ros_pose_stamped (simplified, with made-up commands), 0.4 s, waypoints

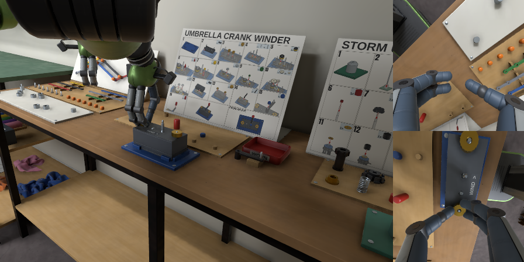R 407 49 74, -1 0 -100, -98 -19 1, 12, tips 0 -16 143, 12 11 145, -12 15 145. L 460 327 110, -1 0 -100, 70 72 -1, 22, tips 0 20 130, 12 -19 131, -12 -19 130. Base. Camera -50 -405 302, 78 51 -37, 56 -83 5
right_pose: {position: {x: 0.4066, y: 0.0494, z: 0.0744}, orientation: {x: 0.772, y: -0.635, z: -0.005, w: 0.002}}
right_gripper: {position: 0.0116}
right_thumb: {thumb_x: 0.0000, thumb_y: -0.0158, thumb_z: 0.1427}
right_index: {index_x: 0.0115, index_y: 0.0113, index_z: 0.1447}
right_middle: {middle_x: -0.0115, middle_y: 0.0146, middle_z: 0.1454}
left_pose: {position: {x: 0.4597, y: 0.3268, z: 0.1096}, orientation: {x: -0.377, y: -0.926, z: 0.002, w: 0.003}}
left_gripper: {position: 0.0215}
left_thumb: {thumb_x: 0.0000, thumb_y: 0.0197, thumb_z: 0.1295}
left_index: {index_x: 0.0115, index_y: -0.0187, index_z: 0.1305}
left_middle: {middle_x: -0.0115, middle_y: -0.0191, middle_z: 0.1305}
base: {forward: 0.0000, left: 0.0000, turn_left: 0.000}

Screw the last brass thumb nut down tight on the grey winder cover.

right_pose: {position: {x: 0.4076, y: 0.0487, z: 0.0746}, orientation: {x: 0.443, y: -0.897, z: 0.000, w: -0.001}}
right_gripper: {position: 0.0000}
right_thumb: {thumb_x: 0.0000, thumb_y: 0.0072, thumb_z: 0.1317}
right_index: {index_x: 0.0115, index_y: -0.0054, index_z: 0.1375}
right_middle: {middle_x: -0.0115, middle_y: -0.0073, middle_z: 0.1355}
left_pose: {position: {x: 0.4597, y: 0.3269, z: 0.1094}, orientation: {x: -0.377, y: -0.926, z: 0.002, w: 0.003}}
left_gripper: {position: 0.0217}
left_thumb: {thumb_x: 0.0000, thumb_y: 0.0200, thumb_z: 0.1296}
left_index: {index_x: 0.0115, index_y: -0.0192, index_z: 0.1312}
left_middle: {middle_x: -0.0115, middle_y: -0.0190, middle_z: 0.1311}
base: {forward: -0.0001, left: 0.0000, turn_left: 0.000}
